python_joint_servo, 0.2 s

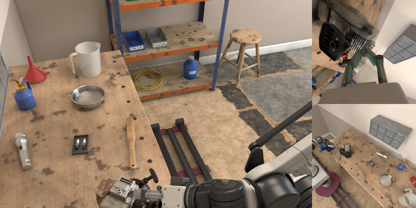R joints -1 -14 129 -52 50 114, 503 -142 180, 66 -59 -47, 69 22 69, 10. Torso joints 230. Camera 583 284 863, -22 -73 -65, -96 29 0
arm.servo_j([-0.012, -0.251, 2.253, -0.901, 0.865, 1.990])
arm.gripper.move(0.010)
torso.move(0.230)

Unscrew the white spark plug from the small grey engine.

arm.servo_j([-0.013, -0.253, 2.247, -0.899, 0.868, 1.369])
arm.gripper.move(0.000)
